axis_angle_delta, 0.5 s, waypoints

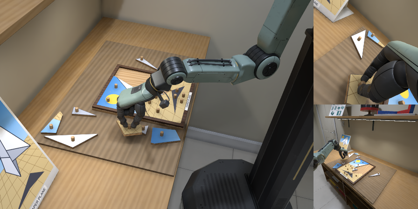R 590 127 74, 0 0 -100, 98 -19 0, 0, tips 19 44 149, 22 71 151, 8 52 81, -13 50 72. Base. Camera 624 994 895, -11 -76 -64, -99 7 8

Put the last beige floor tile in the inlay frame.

position: -7.4 -17.1 1.9; rotation: 0.00 0.00 -1.00 28.6; thumb: 0.0 0.7 -0.2; index: 0.1 -0.7 -0.2; middle: 0.0 0.0 0.0; ring: 0.0 0.0 0.1
base: 0.0 0.0 0.0
